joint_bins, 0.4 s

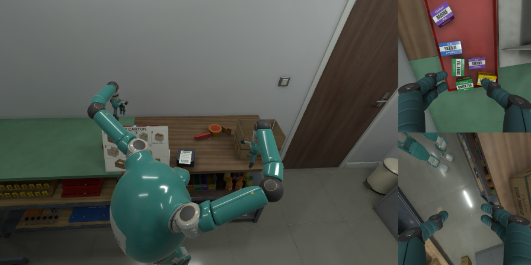R joints 111 54 -75 81 110 -101 19, 496 -147 301, -1 1 -100, 83 56 0, 60, tips 0 -39 146, 12 38 146, -12 38 146. L joints 84 129 -98 66 116 -86 -4, 128 771 206, -1 -1 -100, -72 -69 1, 61, tips 0 39 146, 12 -39 146, -12 -39 146. Torso joints 483. Base. Camera -211 -530 1135, 49 57 -66, 78 -62 4

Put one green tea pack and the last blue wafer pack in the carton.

128 128 128 128 128 128 128 123 128 128 128 128 128 128 128 128 128 131 105 72 109 161 168 107 124 128 128 128 128 128 128 128 128 128 128 128 128 128
